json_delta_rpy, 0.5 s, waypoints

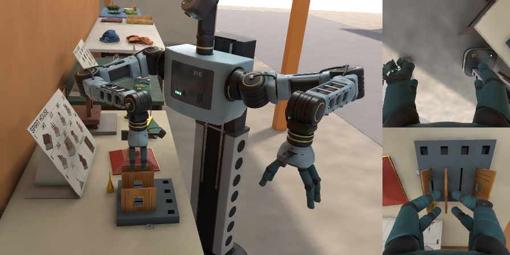R 358 -7 888, 0 -1 -100, 64 77 -1, 20, tips 19 -18 131, 19 18 131, -19 18 131, -19 -18 131. L 303 506 1006, 0 0 -100, 0 -100 0, 112, tips 19 66 131, 19 -66 131, -19 -66 131, -19 66 131. Base. Camera 1068 800 1500, -71 -58 -40, -65 75 6

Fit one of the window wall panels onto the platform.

{"right": {"position": {"x": -1.5, "y": -1.0, "z": -29.6}, "rotation": {"roll": 0.5, "pitch": -0.1, "yaw": 0.1}, "thumb": {"thumb_x": 0.0, "thumb_y": -0.6, "thumb_z": -0.4}, "index": {"index_x": 0.0, "index_y": 0.2, "index_z": 0.0}, "middle": {"middle_x": 0.0, "middle_y": 0.2, "middle_z": 0.0}, "ring": {"ring_x": 0.0, "ring_y": 0.0, "ring_z": -0.1}}, "left": {"position": {"x": 0.1, "y": -0.1, "z": 0.0}, "rotation": {"roll": 0.0, "pitch": -0.1, "yaw": 0.0}}}
